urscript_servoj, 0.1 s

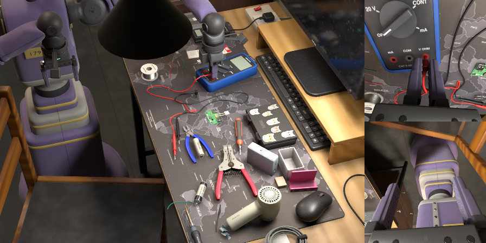R joints 114 9 -71 97 -75 109 -88, 326 36 193, 0 0 -100, 0 -100 0, 68. L joints 34 106 -39 84 107 -75 73, 276 485 63, 0 0 -100, 100 0 0, 8. Torso joints 177. Camera 1645 29 1241, -70 18 -69, 28 96 -3
servoj([1.9874, 0.1530, -1.2330, 1.6869, -1.3135, 1.9043, -1.5289]) # right
rq_move(0) # right
servoj([0.5983, 1.8495, -0.6888, 1.4587, 1.8704, -1.3169, 1.2747]) # left
rq_move(224) # left
set_torso([0.177])

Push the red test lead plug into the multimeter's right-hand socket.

servoj([1.9877, 0.1516, -1.2334, 1.6848, -1.3138, 1.9045, -1.5297]) # right
servoj([0.5939, 1.8407, -0.7004, 1.4571, 1.8665, -1.3007, 1.2744]) # left
rq_move(255) # left
